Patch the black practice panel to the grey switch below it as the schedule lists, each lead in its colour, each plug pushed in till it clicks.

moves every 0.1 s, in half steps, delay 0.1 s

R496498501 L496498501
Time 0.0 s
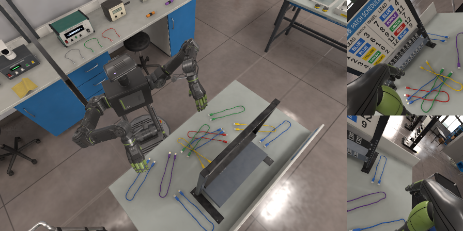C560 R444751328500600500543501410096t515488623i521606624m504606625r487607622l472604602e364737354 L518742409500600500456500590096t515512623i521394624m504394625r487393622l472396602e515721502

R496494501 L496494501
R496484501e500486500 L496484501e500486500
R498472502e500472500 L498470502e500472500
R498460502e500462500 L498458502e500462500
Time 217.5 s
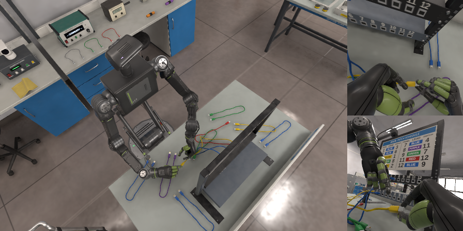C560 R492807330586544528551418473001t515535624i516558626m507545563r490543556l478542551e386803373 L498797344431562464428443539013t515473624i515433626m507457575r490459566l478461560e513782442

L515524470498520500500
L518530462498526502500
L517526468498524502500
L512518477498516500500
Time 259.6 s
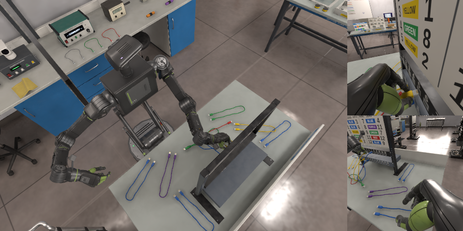C560 R395759314540576551579500439014t515526624i515568625m507543574r490541566l478539559e324761360 L567783353547582468427516434003t514466624i516442626m506455562r490457556l478458551e507770423

L505498497
L505498497t502489497
hold
hold
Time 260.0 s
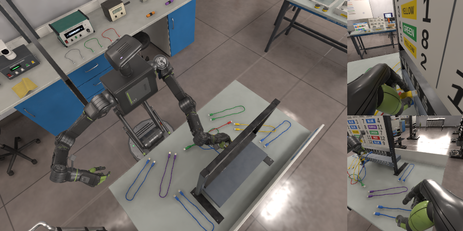C560 R395759314540576551579500439014t515526624i515568625m507543574r490541566l478539559e324760360 L567783353547582468427516434003t513466624i516442626m506455562r490457556l478458551e507769422

Lt504489497
R502498502
hold
hold
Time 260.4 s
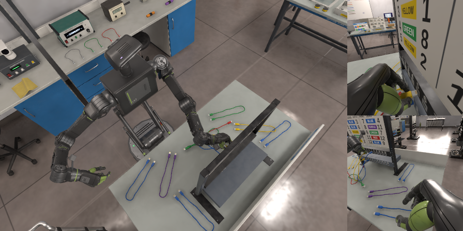C560 R395759314540576551579500439014t515526624i515568625m507543574r490541566l478539559e324760360 L567783353547582468427515434003t513466624i516443626m506455562r490457556l478458551e507769422

L502498502495502503500t505489497
L501498506493500507500
L499498508491500509500e509502507
L499498508490500511500
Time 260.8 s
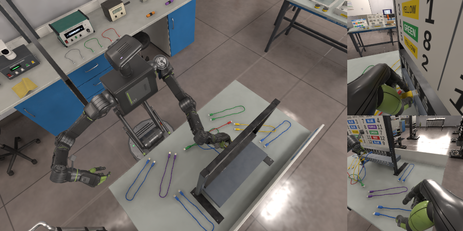C560 R395759314540576551579500439014t515526624i515568625m507543574r490541566l478539559e324760360 L567783353543583464426510433003t515467624i516443626m506455562r490457556l478458551e508770424

L499498508
L497498506
hold
hold
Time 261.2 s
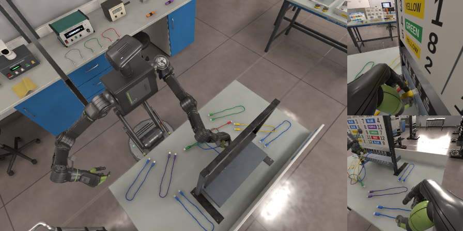C560 R395759314540576551579500439014t515526624i515568625m507543574r490541566l478539559e324761360 L566783353540583462426506433003t516467624i516443626m506455562r490457556l478458551e509770425

hold
L500498502
L500498500
L500498498
L502498498
L505498497
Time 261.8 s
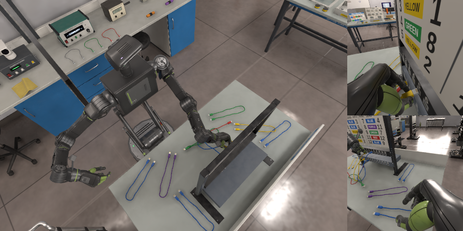C560 R395759314540576551579500439014t515526624i515568625m507543574r490541566l478539559e324761360 L567783353540583462426506433003t516467624i516443626m506455562r490457556l478458551e508770424

L507498497
hold
hold
hold
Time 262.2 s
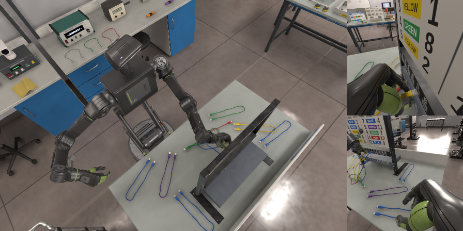C560 R395759314540576551579500439014t515526624i515568625m507543574r490541566l478539559e324760360 L567783353540583463426506433003t515466624i516443626m506455562r490457556l478458551e508769423

L502498500
L499496504
L500496502
L500496502
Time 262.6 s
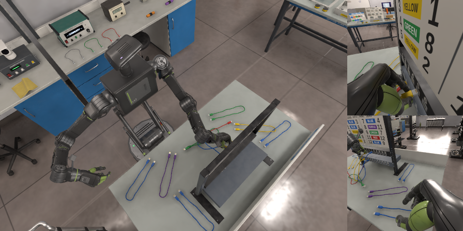C560 R395759314540576551579500439014t515526624i515568625m507543574r490541566l478539559e324760360 L567783353540583462426506433003t516467624i516443626m506455562r490457556l478458551e508769424

L498494500
hold
L502496498
L506498499
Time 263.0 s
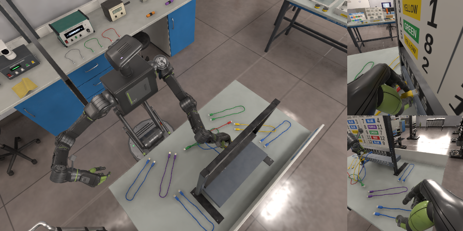C560 R395759314540576551579500439014t515526624i515568625m507543574r490541566l478539559e324760360 L566782352540583463426506433003t515467624i516443626m506455562r490457556l478458551e508769423

hold
hold
hold
hold
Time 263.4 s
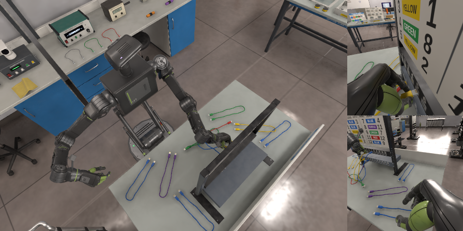C560 R395759314540576551579500439014t515526624i515568625m507543574r490541566l478539559e324760360 L567782352540584463426506433003t515467624i516443626m506455562r490457556l478458551e508769423

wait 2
L504500503
L501502506
hold
L503502505
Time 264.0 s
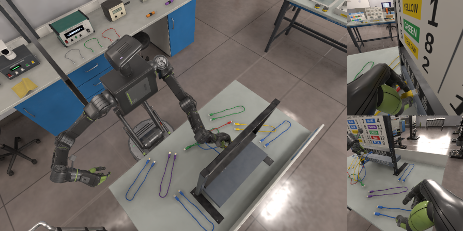C560 R395759314540576551579500439014t515526624i515568625m507543574r490541566l478539559e324760360 L567783352540583462426506433003t515467624i516443626m506455562r490457556l478458551e508769424

L503502505
L503502505
L503502505
L505502505
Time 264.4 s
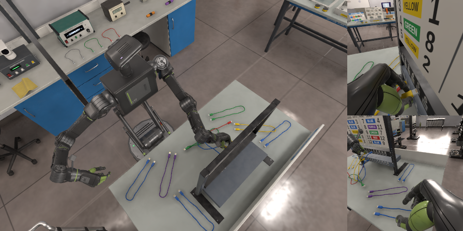C560 R395759314540576551579500439014t515526624i515568625m507543574r490541566l478539559e324760360 L567783353540583462426506433003t516467624i516443626m506455562r490457556l478458551e508770424

L506500501
L506498499
hold
L504498499
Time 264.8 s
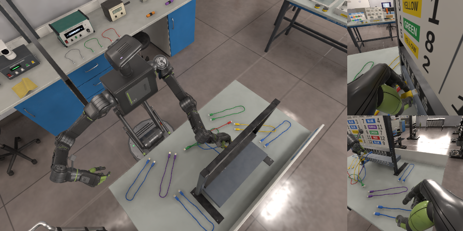C560 R395759314540576551579500439014t515526624i515568625m507543574r490541566l478539559e324760360 L567783353540583462426506433003t515467624i516443626m506455562r490457556l478458551e508769424

hold
hold
L502498502
L499498504
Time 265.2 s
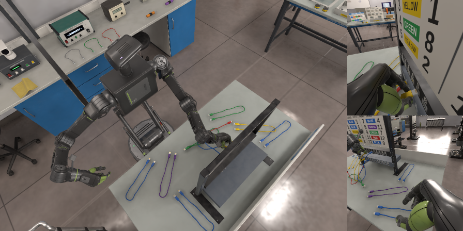C560 R395759314540576551579500439014t515526624i515568625m507543574r490541566l478539559e324760360 L567783353540583462426506433003t515467624i516443626m506455562r490457556l478458551e508769424

L499500506
L497498508
hold
hold
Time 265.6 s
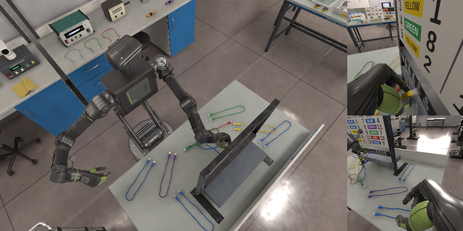C560 R395759314540576551579500439014t515526624i515568625m507543574r490541566l478539559e324761360 L567783353540583462426506433003t516467624i516443626m506455562r490457556l478458551e508770424

hold
L499498504
hold
L498494502
L498490502
L498490502
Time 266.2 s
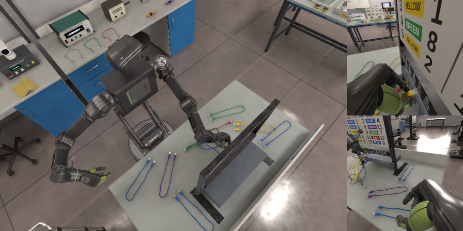C560 R395759314540576551579500439014t515526624i515568625m507543574r490541566l478539559e324761360 L566783353540583462426506433003t516467624i516443626m506455562r490457556l478458551e508770424

hold
hold
L499498504t500488497i502511496
hold
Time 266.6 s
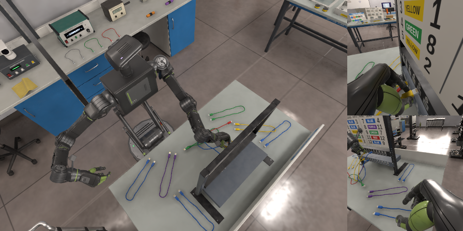C560 R395759314540576551579500439014t515526624i515568625m507543574r490541566l478539559e324761360 L566782353541583462426506433003t516467624i516443626m506455562r490457556l478458551e508770424

hold
hold
L502500502
hold
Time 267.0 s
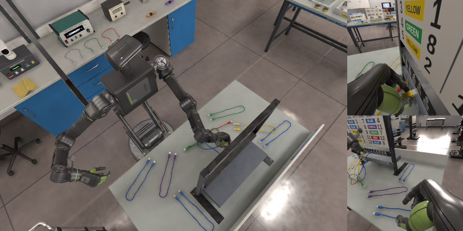C560 R395759314540576551579500439014t515526624i515568625m507543574r490541566l478539559e324761360 L566782353541583462426506433003t516466624i516442626m506455562r490457556l478458551e508770424

hold
L500498502
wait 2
L502498500
L506498499
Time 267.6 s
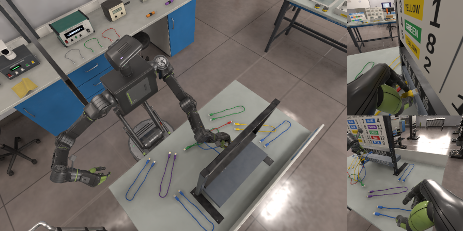C560 R395759314540576551579500439014t515526624i515568625m507543574r490541566l478539559e324761360 L566782353541583462426506433003t516466624i516442626m506455562r490457556l478458551e508770424

L507498497
L504498499
hold
L502496500
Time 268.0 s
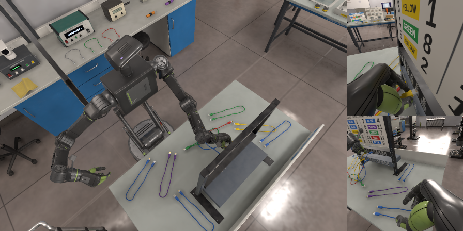C560 R395759314540576551579500439014t515526624i515568625m507543574r490541566l478539559e324761360 L567783352540583462426506433003t515466624i516442626m506455562r490457556l478458551e508769423

hold
hold
L499498504
L497498506
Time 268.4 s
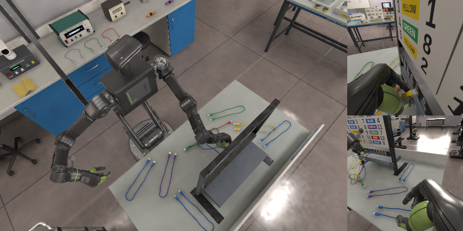C560 R395759314540576551579500439014t515526624i515568625m507543574r490541566l478539559e324760360 L567782352540583462426506433003t515466624i516442626m506455562r490457556l478458551e508769423

L497498508
L497498510
hold
hold
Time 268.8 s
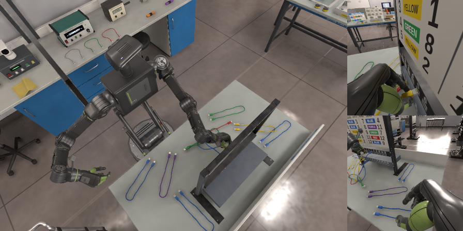C560 R395759314540576551579500439014t515526624i515568625m507543574r490541566l478539559e324761360 L566782353540583462426506433003t515466624i516442626m506455562r490457556l478458551e508770424

hold
hold
L499500504
hold
L499500504
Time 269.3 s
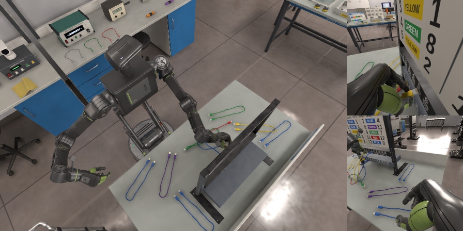C560 R395759314540576551579500439014t515526624i515568625m507543574r490541566l478539559e324761360 L566783353540583462426506433003t515466624i516442626m506455562r490457556l478458551e508770424

L499500504
hold
hold
hold
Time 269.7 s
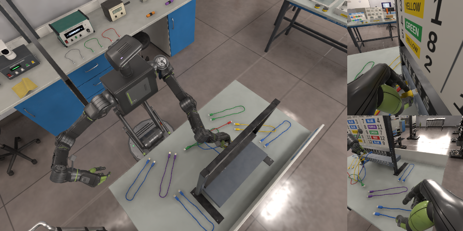C560 R395759314540576551579500439014t515526624i515568625m507543574r490541566l478539559e324761360 L566783353541583462426506433003t515466624i516442626m506455562r490457556l478458551e508770424

L503500505493500507500
L507502505488500514500
L505502505490500511500
hold
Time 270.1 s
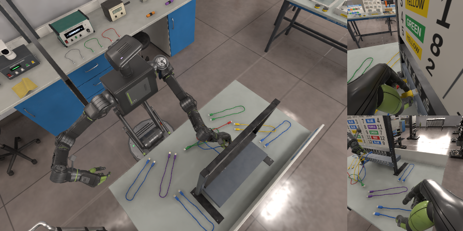C560 R395759314540576551579500439014t515526624i515568625m507543574r490541566l478539559e324761360 L567784353535584458426497433003t515466624i516442626m506455562r490457556l478458551e508771425

hold
hold
L500494502
L498490502
hold
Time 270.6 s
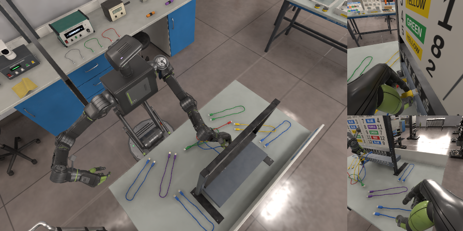C560 R395759314540576551579500439014t515526624i515568625m507543574r490541566l478539559e324761360 L567783353535583457426497433003t515466624i516442626m506455562r490457556l478458551e508771425

L500494502
hold
hold
hold
L502500500
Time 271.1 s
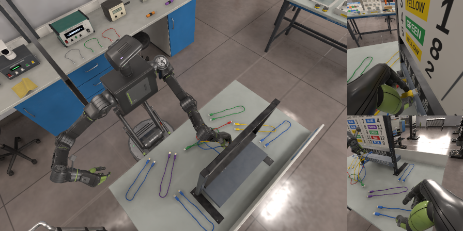C560 R395759314540576551579500439014t515526624i515568625m507543574r490541566l478539559e324761360 L567783353535583457426497433003t515466624i516442626m506455562r490457556l478458551e508770424

L502500498
L502498498
L505498497
hold
